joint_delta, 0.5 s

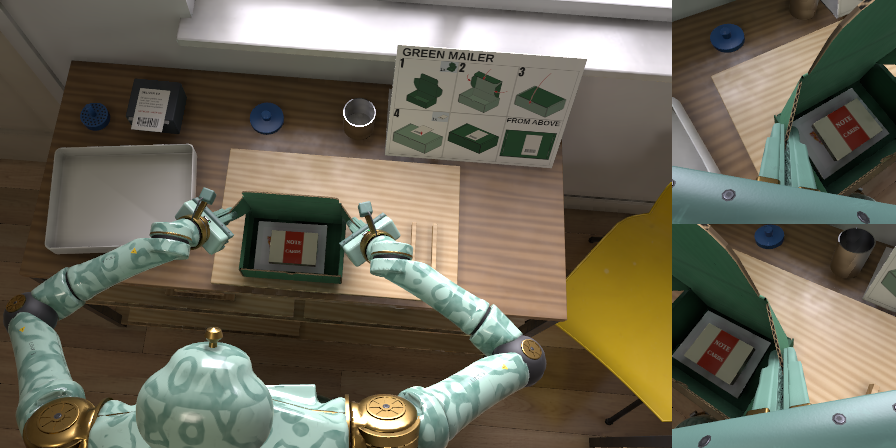R joints 44 58 -55 121 59 -66 42, 497 -212 180, 59 30 -75, 56 -82 11, 2. L joints 58 34 -68 110 59 -74 43, 523 57 180, 52 -40 -75, -71 -70 -11, 2. Torso joints 353. Base. Camera 48 -162 1516, 32 -1 -95, -1 -100 0

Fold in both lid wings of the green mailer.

R390400526570262300861498 L390418520554277325834498 B500500500
